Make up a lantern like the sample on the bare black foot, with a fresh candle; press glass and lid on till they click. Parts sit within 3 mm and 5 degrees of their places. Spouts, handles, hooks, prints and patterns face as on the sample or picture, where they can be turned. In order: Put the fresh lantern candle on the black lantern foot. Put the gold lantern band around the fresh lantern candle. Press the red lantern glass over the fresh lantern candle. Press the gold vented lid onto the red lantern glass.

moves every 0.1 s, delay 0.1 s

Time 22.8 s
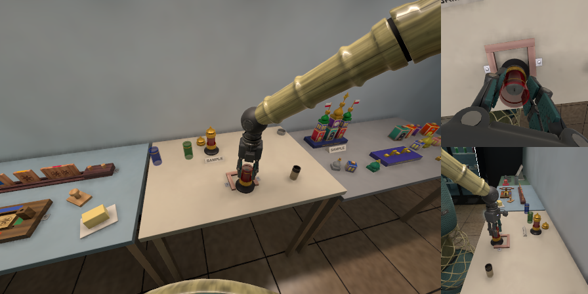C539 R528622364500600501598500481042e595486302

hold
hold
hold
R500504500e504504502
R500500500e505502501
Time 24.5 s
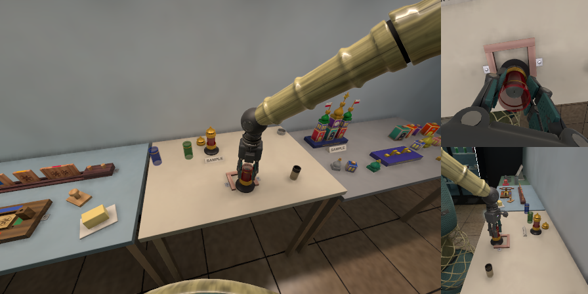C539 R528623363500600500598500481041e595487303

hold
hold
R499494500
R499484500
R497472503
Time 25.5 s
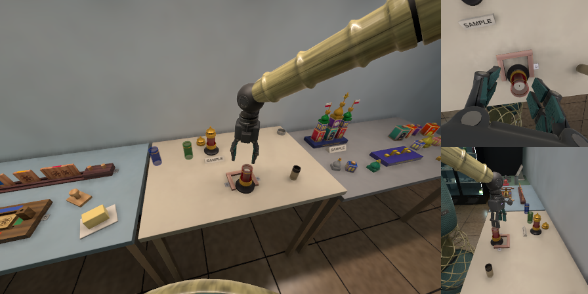C539 R523604372500600500598500479064e594484299

R472486543500509500500
R471488543501510500500e466511523
R471489543501511500500e466513523
R471490543501513500500e464514522
R471491543501514500500e462516522
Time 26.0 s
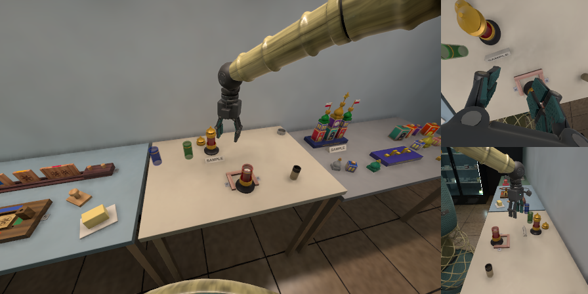C539 R508595394500600499593500462064e577489310

R470492543501514500500e461519522
R469494543501513500500e460522523
R469496542501513500500e460526523
R468499542501512500500e459530523
R468502542501510500500e458536524
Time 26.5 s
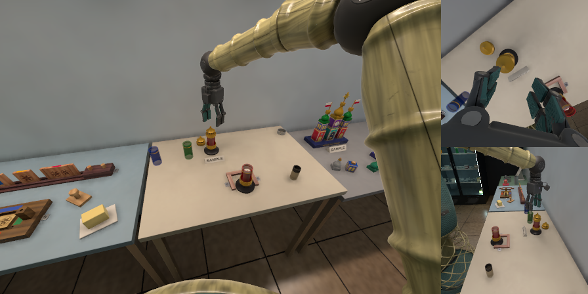C539 R491591418500600499580500440064e555501323

R469509540501508500500e459542524
R472519536501506500500
R478527529501503500500
R484532520501502500500
R490536512
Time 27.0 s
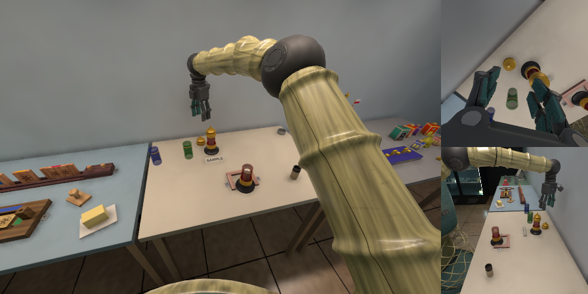C539 R475597437500600499571499430064e534524335

R495538506
R498538503
R500538501e503515507
R500533500e503513506
R500526499e502509503
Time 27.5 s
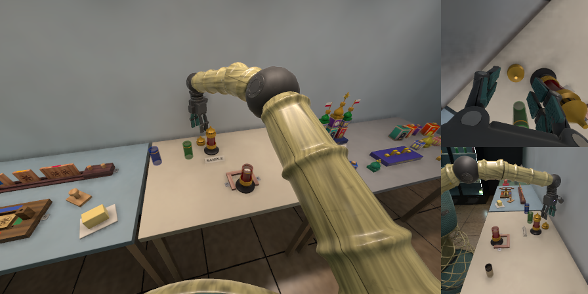C539 R471618441500600499571500429064e530537340

R500515499
R500506499
hold
hold
R501509498
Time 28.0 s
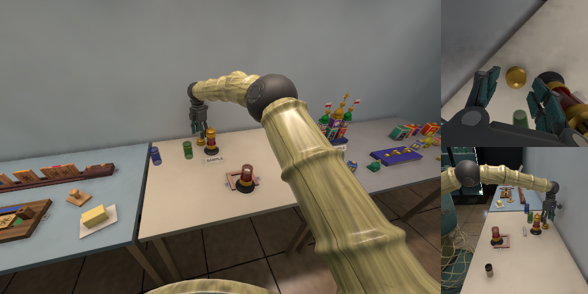C539 R471626441500600500571500429064e531540341

R502520496
R502523497
R501519499500500500467
R500511499
R500504500
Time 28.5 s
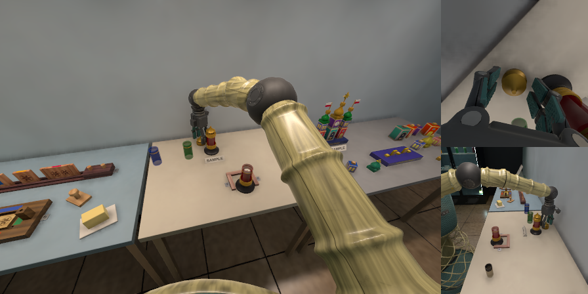C539 R472634440500600500571500429061e531542342

hold
hold
hold
R500490500
R500476500
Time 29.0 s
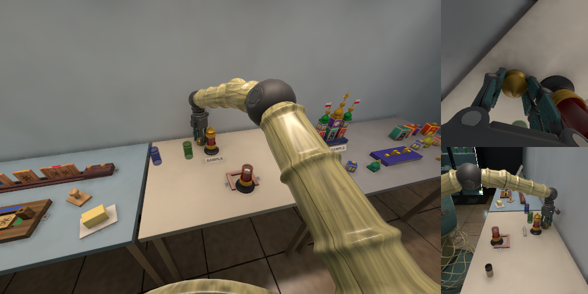C539 R472635440500600500571500429043e531543342

R500460500e502483495
R499450499e503479493
R498446498e501477490
R498446495e500475489
R501448488500499500500e505468486
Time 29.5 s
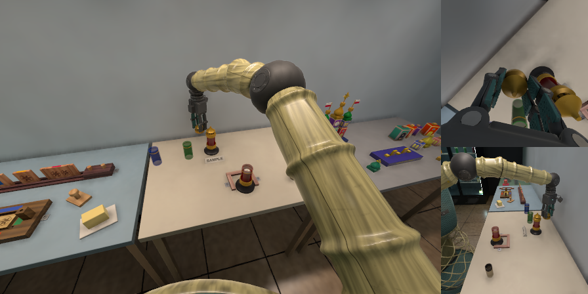C539 R472611439500600500571500429043e532533338

R506451480e513460483
R514459470500497500500e524453479
R522468463499495500500e532451476
R528478458499492500500e539453474
R532485457499490500500e542459473
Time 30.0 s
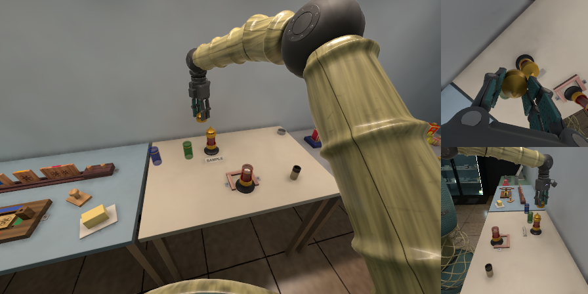C539 R479589425500600501575501434043e542509328

R533491456499489500500e543464473
R534495456499487500500e543470474
R534499456499486500500e544475475
R535501455499485500500e544480475
R535503456499486500500e543483475
